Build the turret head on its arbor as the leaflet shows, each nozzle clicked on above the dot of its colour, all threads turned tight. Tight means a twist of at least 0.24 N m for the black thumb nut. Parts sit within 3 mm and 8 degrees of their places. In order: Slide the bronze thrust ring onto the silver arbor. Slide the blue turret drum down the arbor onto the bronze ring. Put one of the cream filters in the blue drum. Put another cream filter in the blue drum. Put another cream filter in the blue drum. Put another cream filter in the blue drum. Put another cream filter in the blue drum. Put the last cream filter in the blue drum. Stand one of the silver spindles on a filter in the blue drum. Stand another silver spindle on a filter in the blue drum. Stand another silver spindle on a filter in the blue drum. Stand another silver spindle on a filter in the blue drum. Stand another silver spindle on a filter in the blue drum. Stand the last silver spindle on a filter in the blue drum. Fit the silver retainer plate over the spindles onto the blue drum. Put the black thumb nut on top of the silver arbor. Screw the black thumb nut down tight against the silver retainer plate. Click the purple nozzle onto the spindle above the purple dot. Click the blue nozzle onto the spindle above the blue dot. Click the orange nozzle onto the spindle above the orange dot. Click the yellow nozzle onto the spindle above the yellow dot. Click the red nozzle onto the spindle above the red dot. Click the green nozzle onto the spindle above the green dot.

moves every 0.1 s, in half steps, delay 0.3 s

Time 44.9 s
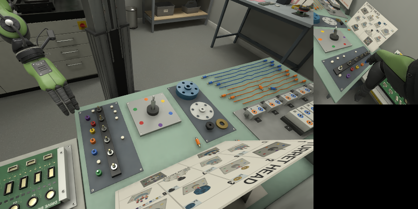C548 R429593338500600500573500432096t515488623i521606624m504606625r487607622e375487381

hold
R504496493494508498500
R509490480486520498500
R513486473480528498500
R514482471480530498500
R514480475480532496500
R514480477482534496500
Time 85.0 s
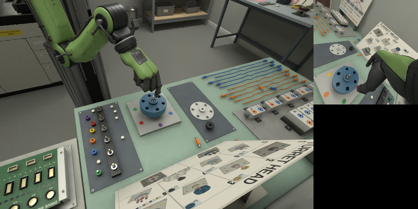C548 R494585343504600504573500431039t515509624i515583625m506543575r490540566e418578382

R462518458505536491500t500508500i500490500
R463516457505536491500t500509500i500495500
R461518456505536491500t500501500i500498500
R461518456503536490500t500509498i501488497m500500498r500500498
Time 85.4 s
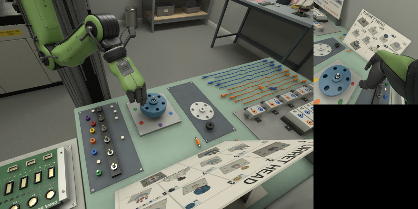C548 R487589335511599506552499415019t515522624i515569625m506543575r490540566e408577376

R460520455503536490500t500501500i500498500m500500499r500501500
R460520455503534490500t501512497i501490497m500500498r500500499
R458520454502534489500t500499501i499505501m500500501r500500501
R454520452500536488500
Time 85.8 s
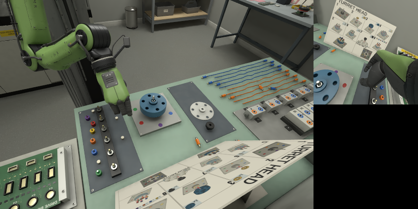C548 R481592327519598506531500405009t515528624i516561624m506543574r490540565e401575371

R454522449501536487500
R450526447499536486500
R446528442499536486500
R440536436498534485500
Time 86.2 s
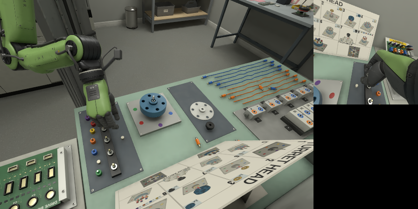C548 R471598316529596501503500400010t515529624i515564625m506543574r490540566e388571364

R441546434496528484500
R452552448498514487500
R468552464499502495500
R484540481499496497500
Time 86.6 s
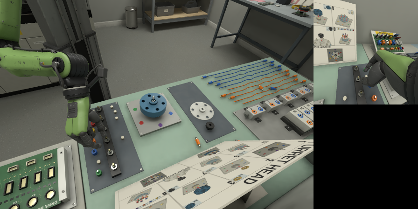C548 R460605303539592492480500402010t515529624i515565625m506543574r490540566e377564359

R495524492
R498510499500498500500
hold
hold
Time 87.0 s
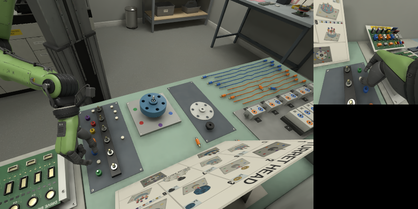C548 R456614298542590492480500402010t515529624i515565625m506543574r490540566e374563359

hold
hold
hold
R501500498
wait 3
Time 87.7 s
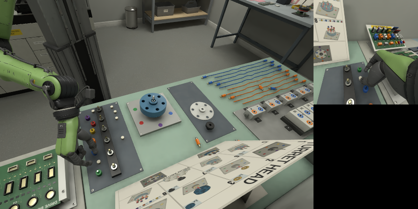C548 R456614298541591492480500402010t515529624i515565625m506543574r490540566e374563359

R511514497500494500500
R519528495500490500500
R516534496500490500500
R507528500500492500500
R500516500
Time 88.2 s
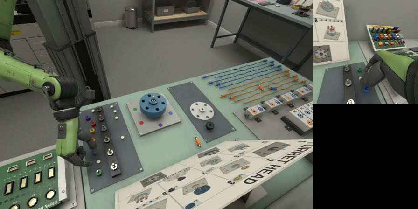C548 R457616297542591493483500401010t515529624i515565625m506543574r490540566e376565360

hold
hold
hold
Rt500505500i500498501
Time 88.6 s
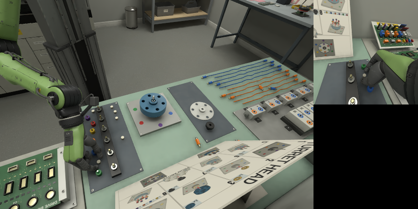C548 R459621297542591495487500401010t515529624i515565625m506543574r490540566e377566361

Rt500506500i500497501
Ri500496500
Rt500505500i501493500
Rt500505500i501493500
Ri501494500
